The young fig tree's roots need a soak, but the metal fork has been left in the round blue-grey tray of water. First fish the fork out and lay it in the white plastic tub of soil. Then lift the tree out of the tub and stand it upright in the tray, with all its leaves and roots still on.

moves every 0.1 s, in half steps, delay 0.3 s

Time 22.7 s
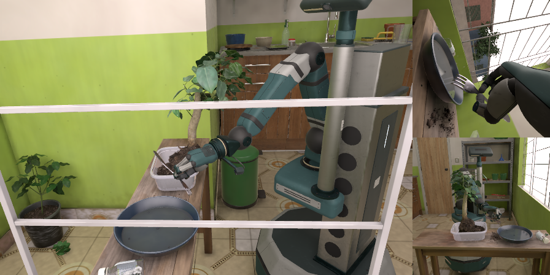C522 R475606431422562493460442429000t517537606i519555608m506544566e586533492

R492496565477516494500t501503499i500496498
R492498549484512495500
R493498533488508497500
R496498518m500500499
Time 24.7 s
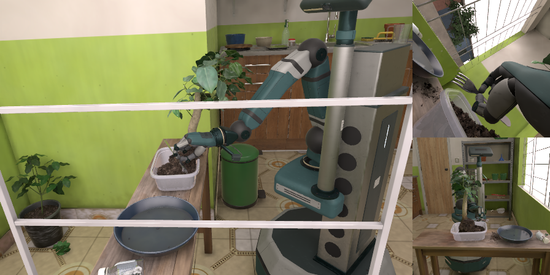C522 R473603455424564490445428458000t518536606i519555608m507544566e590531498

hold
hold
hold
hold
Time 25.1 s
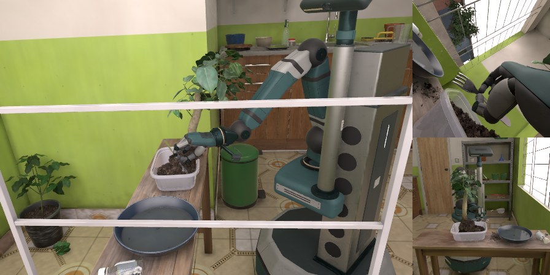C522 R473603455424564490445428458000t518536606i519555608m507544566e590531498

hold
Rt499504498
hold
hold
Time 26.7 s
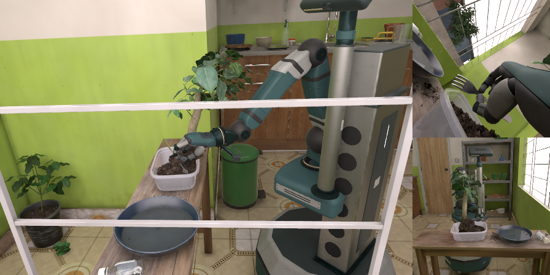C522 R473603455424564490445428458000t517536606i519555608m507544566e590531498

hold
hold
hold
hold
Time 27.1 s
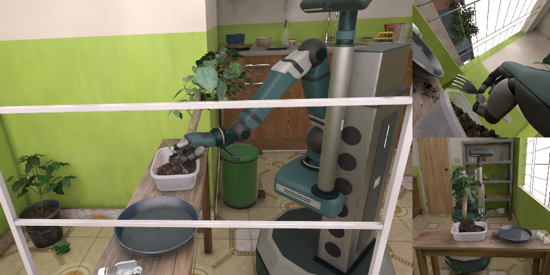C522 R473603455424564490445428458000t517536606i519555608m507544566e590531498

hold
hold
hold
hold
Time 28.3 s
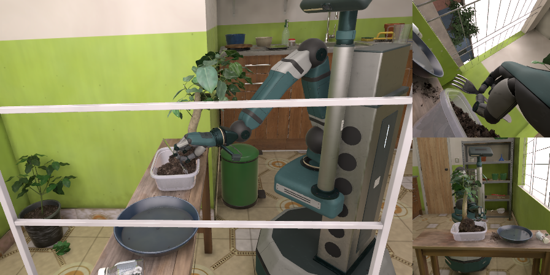C522 R473603455424564490445428458000t517536606i519555608m507544566e590531498

hold
hold
hold
hold
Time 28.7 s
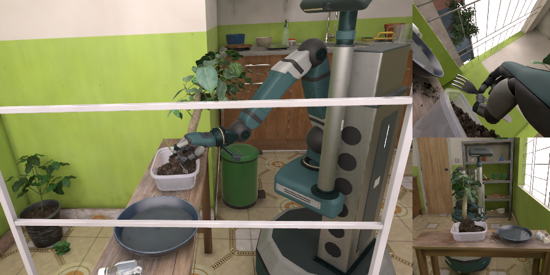C522 R473603455424564490445428458000t517536606i519555608m507544566e590531498

Rt501504498i501498499
hold
hold
hold
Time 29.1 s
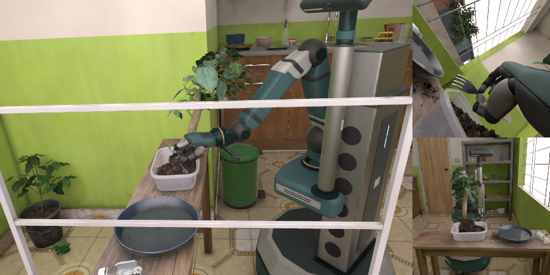C522 R473603455424564490445428458000t517536606i519555608m507544566e590531498

hold
R498500500498500500500
R492506495490500501500
R485512489480500500500
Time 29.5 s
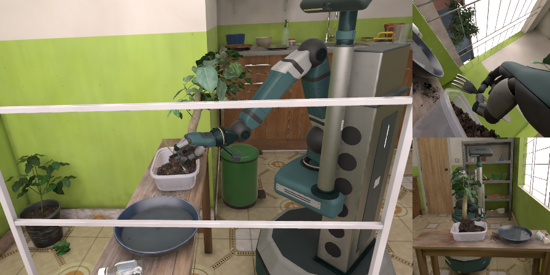C522 R473603455424564490445428458000t517536606i519555608m507544566e590531498

R481516488474502498500
R483516491472502496500
R486518497473502492500
R486518503475504488500
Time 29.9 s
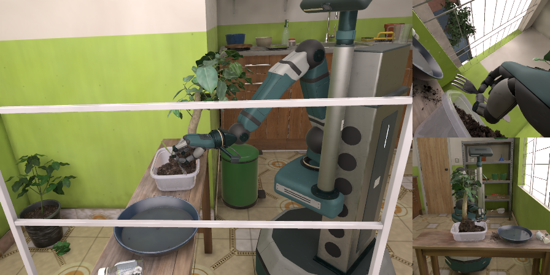C522 R471604454423563486445425463000t517537606i519555608m507544566e587532497

R489516507479504484500
R491514511480504482500
R493514513482506481500
R495514510484506483500t500503498i500498499
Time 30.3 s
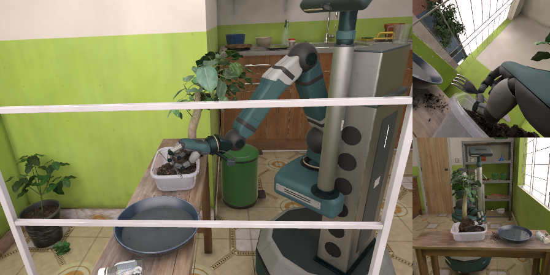C522 R468608452426563475441422479000t517537606i519555608m507544566e581534495

R497508506491504491500t500501500i500499500
Rt500499500i500501500
Rt500496501i500503500
R500498502500500500500t500494501i500506500
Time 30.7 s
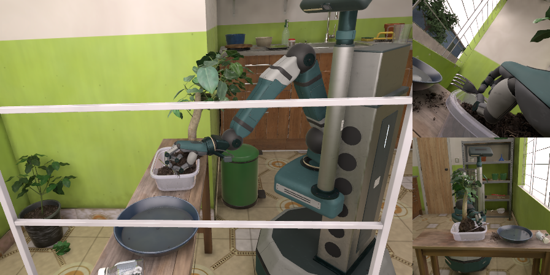C522 R467611454434568468430429492000t517536606i519555608m507544566e580534496

Rt500494501i499507500m500499504
R500500500t501497499i499504499m500500506
Rt501501499m500500506
Rm500500504
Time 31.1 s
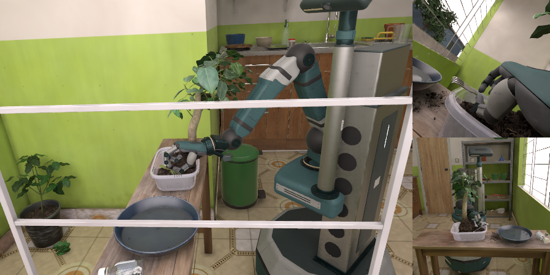C522 R467612454435568468430429493003t517533607i519558608m507544566e580534496

Rm500500503
hold
hold
hold
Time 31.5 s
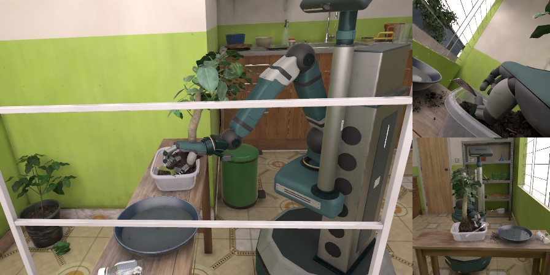C522 R467612454435568468429429493007t518531606i518562607m507544572e580534496

hold
hold
hold
hold
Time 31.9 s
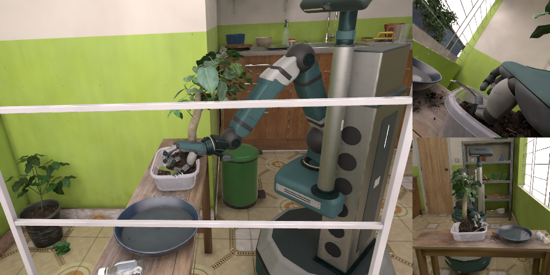C522 R467612454435568468430429493006t518532606i518562607m507544574e580534496

hold
hold
hold
hold
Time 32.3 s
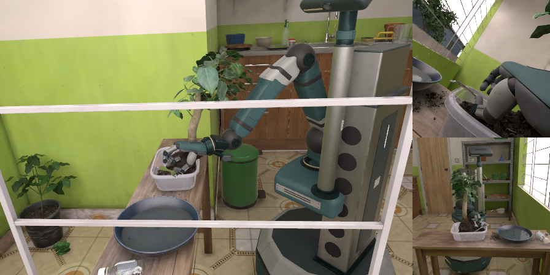C522 R467612454435568468430429493006t518532606i518562607m507544574e580534496

hold
hold
hold
hold
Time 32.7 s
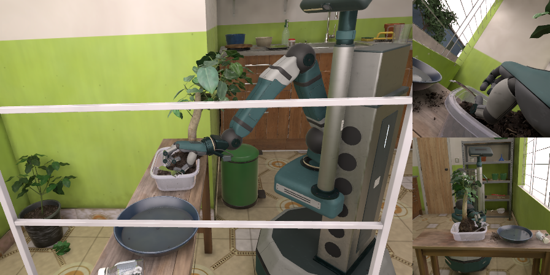C522 R467612454435568468430429493006t518532606i518562607m507544574e580534496

hold
hold
hold
hold
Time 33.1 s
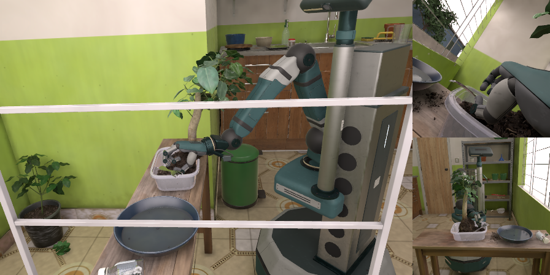C522 R467612454435568468430429493006t518532606i518562607m507544574e580534496

hold
hold
hold
hold
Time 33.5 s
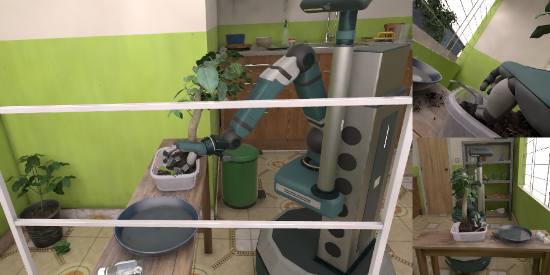C522 R467612454435568468430429493006t518532606i518562607m507544574e580534496

hold
hold
hold
hold
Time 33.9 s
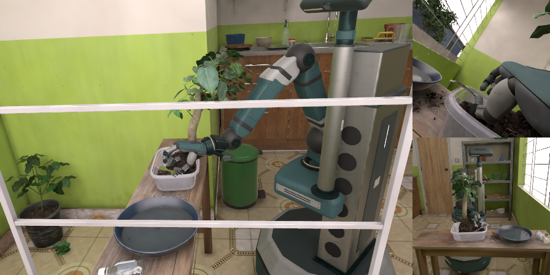C522 R467612454435568468430429493006t518532606i518562607m507544574e580534496

hold
hold
hold
hold
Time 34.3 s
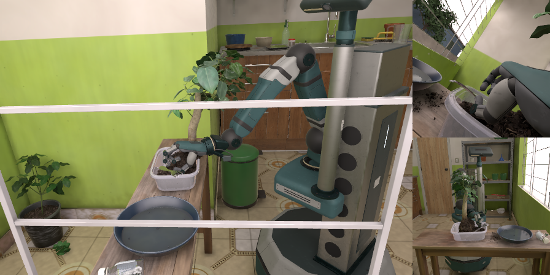C522 R467612454435568468430429493006t518532606i518562607m507544574e580534496

hold
hold
hold
hold
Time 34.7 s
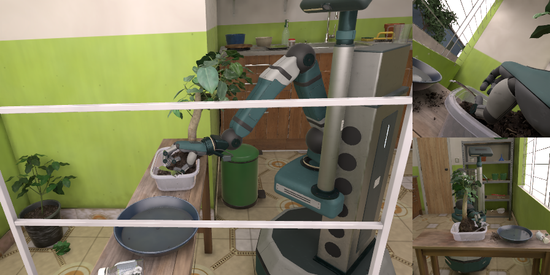C522 R467612454435568468430429493006t518532606i518562607m507544574e580534496

hold
hold
hold
hold
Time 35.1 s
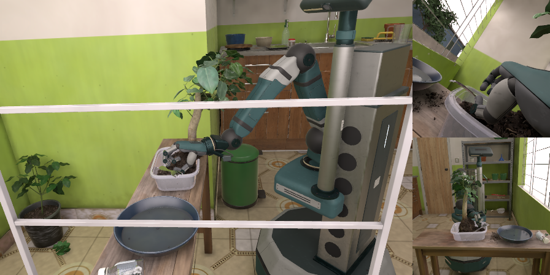C522 R467612454435568468430429493006t518532606i518562607m507544574e580534496

hold
hold
hold
hold
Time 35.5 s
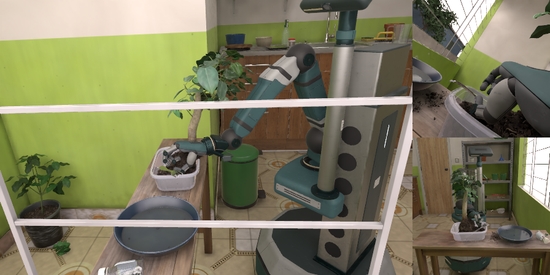C522 R467612454435568468430429493006t518532606i518562607m507544574e580534496

hold
hold
hold
hold
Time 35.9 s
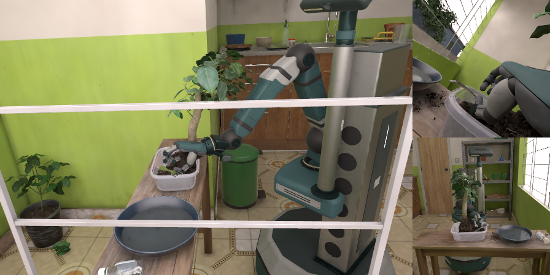C522 R467612454435568468430429493006t518532606i518562607m507544574e580534496

hold
hold
hold
hold
